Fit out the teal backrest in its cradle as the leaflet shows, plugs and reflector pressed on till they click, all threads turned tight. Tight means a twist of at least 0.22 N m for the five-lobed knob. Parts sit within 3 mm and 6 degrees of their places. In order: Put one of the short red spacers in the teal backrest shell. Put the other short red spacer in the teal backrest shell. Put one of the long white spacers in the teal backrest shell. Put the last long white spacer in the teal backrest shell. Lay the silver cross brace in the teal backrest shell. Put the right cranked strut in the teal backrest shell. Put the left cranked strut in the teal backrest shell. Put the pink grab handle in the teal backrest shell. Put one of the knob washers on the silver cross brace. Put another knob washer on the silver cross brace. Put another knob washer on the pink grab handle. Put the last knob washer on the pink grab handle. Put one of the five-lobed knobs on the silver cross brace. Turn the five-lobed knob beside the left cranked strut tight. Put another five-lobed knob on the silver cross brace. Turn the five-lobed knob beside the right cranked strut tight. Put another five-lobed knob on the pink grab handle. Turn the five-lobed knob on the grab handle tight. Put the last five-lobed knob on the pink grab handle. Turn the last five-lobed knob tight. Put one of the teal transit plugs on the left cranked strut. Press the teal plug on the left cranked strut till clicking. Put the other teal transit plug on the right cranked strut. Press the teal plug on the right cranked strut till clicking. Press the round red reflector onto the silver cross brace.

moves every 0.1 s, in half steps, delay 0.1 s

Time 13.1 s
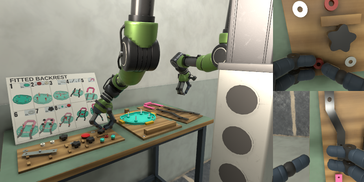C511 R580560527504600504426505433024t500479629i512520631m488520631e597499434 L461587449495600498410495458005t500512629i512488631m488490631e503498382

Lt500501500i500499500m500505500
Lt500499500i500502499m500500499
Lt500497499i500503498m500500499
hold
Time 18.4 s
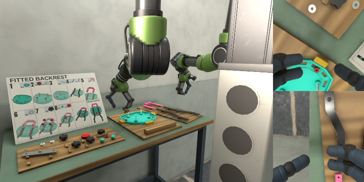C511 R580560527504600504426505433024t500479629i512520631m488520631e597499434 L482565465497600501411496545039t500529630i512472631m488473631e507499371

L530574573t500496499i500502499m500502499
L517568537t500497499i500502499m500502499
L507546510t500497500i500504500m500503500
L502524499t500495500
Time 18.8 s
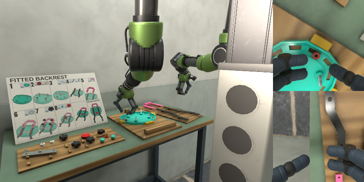C511 R580560527504600503426505433024t500479629i512520631m488520631e597499433 L486577475495600502413495549027t500523629i512478630m488478630e507498382

Li500505500m500504500
Lt500499500i500501500m500501500
Lt500498499i500501499m500502499
Lt500499500i500501500m500501500
L500506500t500498500
L501520502t500499500i500501500
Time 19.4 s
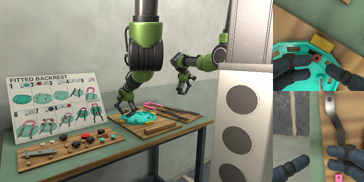C511 R580560527504600503426505433024t500479629i512520631m488520631e597499434 L486578475496600502413495549019t500518629i512482630m488482630e507498382

L501532504t500501500i500500501
L502536501t500500501i500501500m500501500
L502530499
hold
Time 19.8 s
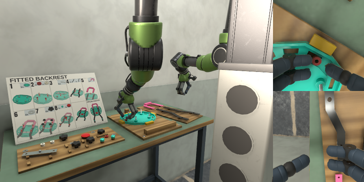C511 R580560527504600504426505433024t500479629i512520631m488520631e597499434 L487583475495600502413495549018t500518629i512483631m488483630e507498385

hold
L500504494500502500500m500500501
Lt500495500i500505500m500504501
hold
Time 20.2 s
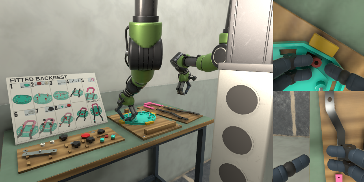C511 R580560527504600504426505433024t500479629i512520631m488520631e597499434 L487584476496600503413495550016t500517630i512483630m488484630e507498385

Lt500495500i500505500m500505500
Lt500495500i500505500m500505500
Lt500499500i500500501m500505500
Lt500501500i500499500m500505500
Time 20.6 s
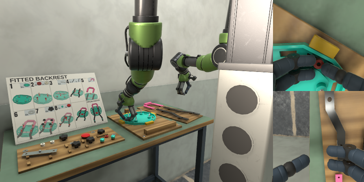C511 R580560527504600504426505433024t500479629i512520631m488520631e597499434 L487584475496600502414495550005t500512630i512488631m488490631e507498385

L499500498i500500499m500505500
Lt500497498i500503498m500500499
hold
L500496500i500503499
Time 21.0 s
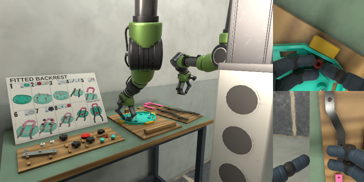C511 R580560527504600503426505433024t500479629i512520631m488520631e597499434 L487585475496600502414495550004t500512629i512487631m488494630e507498385

L500494500t500498500
hold
L499496498
Lt500498499
